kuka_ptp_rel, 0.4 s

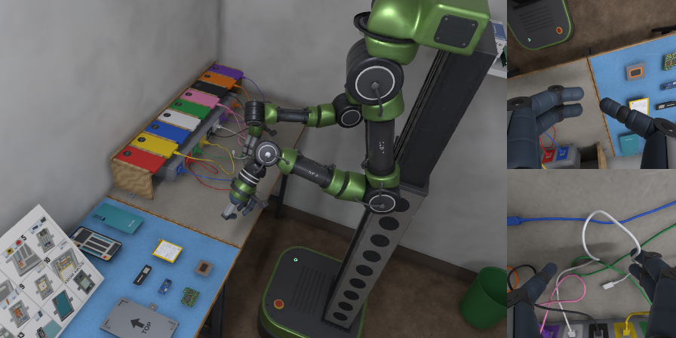R joints -26 2 90 -40 -106 -68, 450 -127 50, 7 -3 -100, 3 100 -3, 97, tips 0 -56 146, 12 59 147, -12 59 147. L joints 12 -26 133 -33 -81 -123, 328 332 162, 8 1 -100, 34 94 3, 18, tips 0 18 129, 12 -17 131, -12 -17 131. Torso joints 788. Base. Camera 76 1048 1063, 22 -70 -68, -92 -37 9

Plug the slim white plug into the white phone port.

R: PTP_REL {A1 1.20, A2 -0.53, A3 0.03, A4 -0.13, A5 1.15, A6 -0.62}
R: GRIP(126.1)
R: SET_thumb({thumb_x 0.0, thumb_y -10.0, thumb_z 0.2})
R: SET_index({index_x 0.0, index_y 12.5, index_z -0.9})
R: SET_middle({middle_x 0.0, middle_y 12.2, middle_z -1.5})
L: GRIP(18.3)
